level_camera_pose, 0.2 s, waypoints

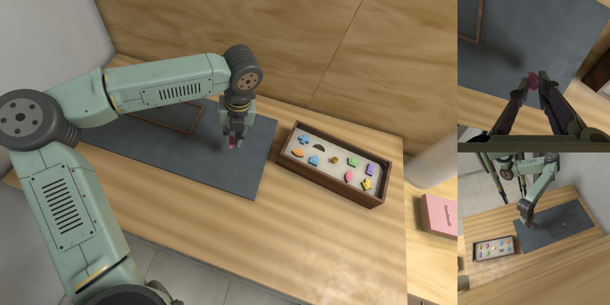R 42 565 368, 0 100 0, 100 0 3, 18. Base. Camera 660, 5 87 49, 100 -5 0
R510641342500600500600500503018 B500500500

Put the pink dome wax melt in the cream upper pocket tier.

R525640342500600500596500527000
